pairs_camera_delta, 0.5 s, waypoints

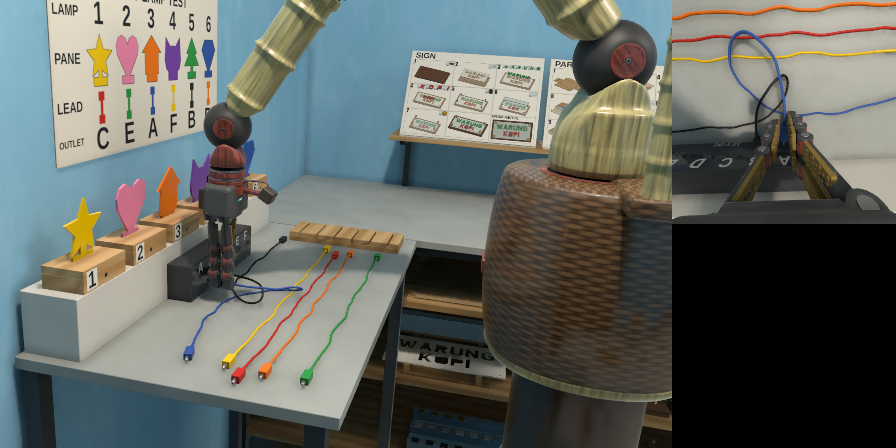R -206 97 1183, -7 96 28, -23 25 -94, 12. Base. Camera 471, 6 -96 -27

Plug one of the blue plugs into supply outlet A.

position x=-3 y=-1 z=+2 grip=-12
